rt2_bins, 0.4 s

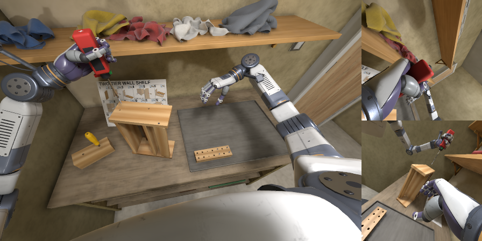R 521 -266 310, -20 39 -90, 2 92 39, 61, tips 15 9 125, 21 85 125, 4 85 125, -13 85 122, -27 87 109. L 532 90 579, -25 -95 17, -97 24 -10, 0, tips 18 -40 119, 20 -53 120, 6 -43 118, -12 -42 111, -28 -61 110. Base. Head -14 52. Camera 123 -17 737, 60 -15 -79, -24 -97 0

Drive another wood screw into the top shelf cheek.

0 128 128 128 128 128 128 93 128 128 128 128 128 128 128 128 128 128 128 128 128 128 128 131 137 110 133 128 129 255 128 128 128 128 128 128 128 128 128 128 128 128 128 128 128 128 128 128 128 128
